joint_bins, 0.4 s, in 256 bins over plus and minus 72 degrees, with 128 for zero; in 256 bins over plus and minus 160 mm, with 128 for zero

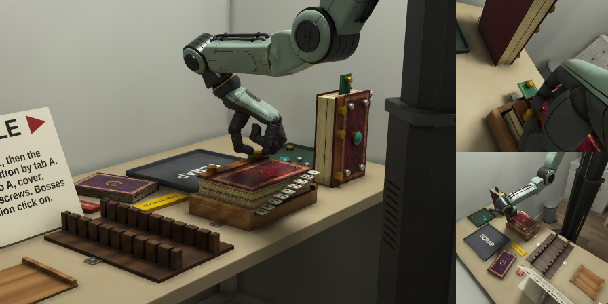R joints -32 26 58 -25 -112 135, 529 172 91, 1 0 -100, -28 -96 0, 7, tips 22 37 129, 24 72 130, 8 54 76, -13 52 67. Torso joints 823. Base. Camera -1068 545 535, 95 -18 -26, -18 -98 1

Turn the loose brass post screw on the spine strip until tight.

128 128 128 128 128 128 22 126 123 129 128 133 129 128 128 128 128 128 129 128 128 128 128
